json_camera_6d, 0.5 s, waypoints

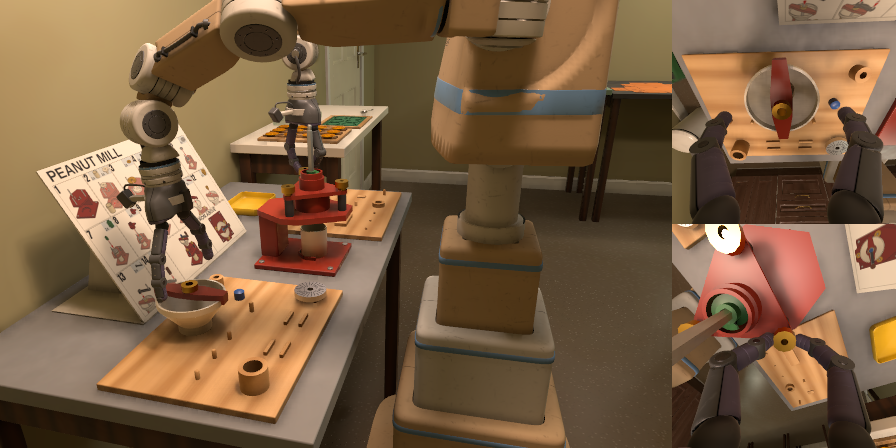R -66 -120 1094, 2 93 37, -73 -24 64, 20, tips 0 -18 146, 0 19 146. L -239 75 813, 13 93 34, 25 -36 90, 126, tips 0 72 146, 0 -71 147. Base. Camera 478, -2 -93 -37
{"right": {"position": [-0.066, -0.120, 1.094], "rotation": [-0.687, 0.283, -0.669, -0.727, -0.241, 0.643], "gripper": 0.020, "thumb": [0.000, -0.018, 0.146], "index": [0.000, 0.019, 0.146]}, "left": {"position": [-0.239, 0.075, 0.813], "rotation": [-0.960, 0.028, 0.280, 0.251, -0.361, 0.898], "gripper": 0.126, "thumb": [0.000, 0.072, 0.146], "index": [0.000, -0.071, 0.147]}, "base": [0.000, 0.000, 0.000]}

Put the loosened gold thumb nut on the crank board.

{"right": {"position": [-0.067, -0.123, 1.092], "rotation": [-0.397, 0.349, -0.849, -0.918, -0.128, 0.376], "gripper": 0.006, "thumb": [0.000, -0.004, 0.140], "index": [0.000, -0.002, 0.138]}, "left": {"position": [-0.239, 0.075, 0.812], "rotation": [-0.960, 0.028, 0.280, 0.251, -0.362, 0.898], "gripper": 0.126, "thumb": [0.000, 0.072, 0.146], "index": [0.000, -0.072, 0.147]}, "base": [0.000, 0.000, 0.000]}
